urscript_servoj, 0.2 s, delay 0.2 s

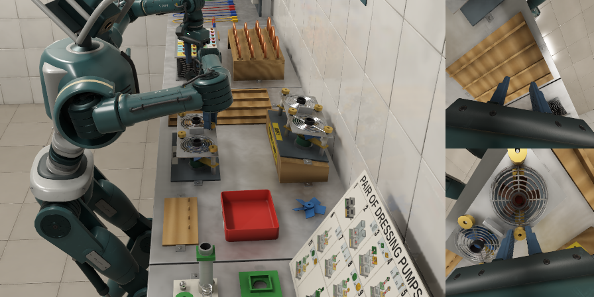R joints 102 10 -97 101 -79 83 -53, 372 36 101, 1 -1 -100, 60 80 0, 24. L joints 120 79 -101 120 -76 103 -97, 347 351 177, -1 0 -100, -66 75 1, 42. Torso joints 353. Base. Camera 223 -1543 942, 10 86 -51, 99 -12 0
servoj([1.7863, 0.1673, -1.6908, 1.7679, -1.3862, 1.4546, -0.9212]) # right
rq_move(199) # right
servoj([2.0881, 1.3824, -1.7615, 2.0945, -1.3231, 1.8047, -1.6856]) # left
rq_move(159) # left
set_torso([0.353])
set_base([0.000, 0.000, 0.0000])

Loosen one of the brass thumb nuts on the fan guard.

servoj([1.7424, 0.1686, -1.6453, 1.7601, -1.4221, 1.5077, -1.8808]) # right
rq_move(255) # right
servoj([2.0851, 1.3837, -1.7638, 2.0956, -1.3263, 1.8009, -1.6867]) # left
set_torso([0.355])
set_base([0.000, 0.000, 0.0001])
